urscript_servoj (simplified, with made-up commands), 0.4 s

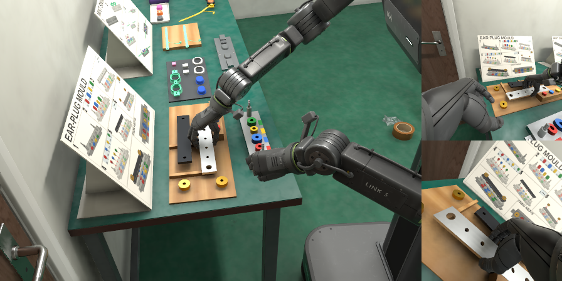R joints 33 24 -58 77 17 -50 47, 557 -101 28, -1 6 -100, 99 12 0, 34, tips 14 16 104, 18 63 105, 3 63 105, -11 63 102, -23 60 92. L joints -7 39 -24 124 26 -45 63, 419 112 153, 8 -65 -75, -99 -13 1, 18, tips 12 -18 104, 13 -61 106, 5 -36 62, -9 -34 55, -18 -33 50. Torso joints 851. Base. Camera 494 777 812, 4 -75 -66, -100 1 -7
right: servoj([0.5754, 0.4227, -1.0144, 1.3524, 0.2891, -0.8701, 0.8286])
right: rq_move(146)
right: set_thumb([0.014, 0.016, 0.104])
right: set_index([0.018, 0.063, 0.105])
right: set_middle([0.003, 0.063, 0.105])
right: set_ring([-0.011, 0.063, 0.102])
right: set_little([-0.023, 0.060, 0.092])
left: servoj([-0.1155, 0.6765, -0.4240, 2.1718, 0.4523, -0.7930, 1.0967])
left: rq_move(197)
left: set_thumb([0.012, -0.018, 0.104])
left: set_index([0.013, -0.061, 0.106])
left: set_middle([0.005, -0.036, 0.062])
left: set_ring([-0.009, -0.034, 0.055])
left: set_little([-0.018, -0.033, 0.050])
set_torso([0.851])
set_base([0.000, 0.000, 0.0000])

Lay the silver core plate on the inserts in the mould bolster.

right: servoj([0.5455, 0.5116, -0.9918, 1.5759, 0.2949, -1.0009, 0.8583])
right: rq_move(193)
right: set_thumb([0.014, 0.039, 0.098])
right: set_index([0.017, 0.048, 0.102])
right: set_middle([0.003, 0.054, 0.103])
right: set_ring([-0.010, 0.059, 0.101])
right: set_little([-0.023, 0.058, 0.092])
left: servoj([-0.1185, 0.6763, -0.4233, 2.1747, 0.4490, -0.7933, 1.0974])
left: set_thumb([0.012, -0.017, 0.104])
left: set_index([0.013, -0.061, 0.105])
left: set_middle([0.005, -0.036, 0.063])
left: set_little([-0.018, -0.033, 0.049])
set_base([0.000, 0.000, 0.0001])
